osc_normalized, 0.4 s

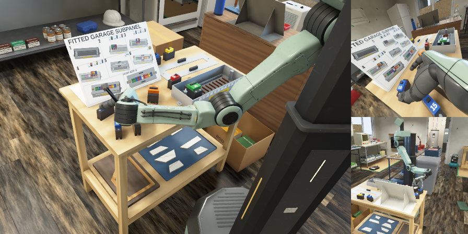R 210 668 114, 53 59 -60, 74 -67 0, 57, tips 20 4 149, 20 108 150, 8 52 89, -13 48 79. Base. Camera -681 572 797, 75 -14 -64, -9 -99 10

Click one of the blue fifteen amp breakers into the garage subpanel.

[0.070, 0.066, -0.095, 0.000, 0.000, 0.000, 0.14, 0.000, 0.040, 0.000, 0.002, -0.028, 0.000, 0.000, 0.000, 0.000, 0.000, 0.000, 0.000, 0.000, 0.000, 0.000]
